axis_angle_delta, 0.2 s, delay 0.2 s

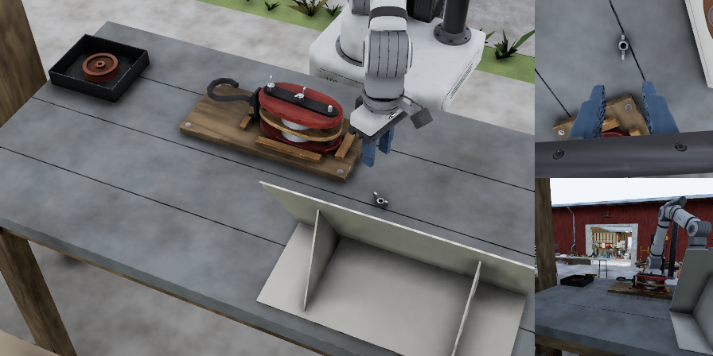R 509 233 946, 0 -1 -100, 98 -22 0, 35. Base. Camera 1413 615 1932, -56 -39 -73, -53 84 -4

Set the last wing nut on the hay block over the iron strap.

position: 0.4 1.9 -6.8; rotation: 0.01 -0.01 1.00 17.7
base: 0.0 0.0 0.0
